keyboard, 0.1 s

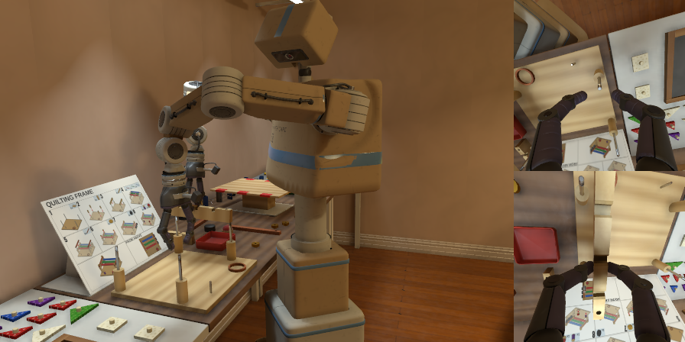R -217 357 1328, -6 98 -16, -37 -17 -91, 13, tips 0 -14 145, 0 16 145. L -211 366 1027, 2 100 -3, -56 -1 -83, 37, tips 0 27 146, 0 -27 146. Base. Camera 548, -1 18 98, 100 3 0

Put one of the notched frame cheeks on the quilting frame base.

R> d2 f1 w6 i1 l1 x13
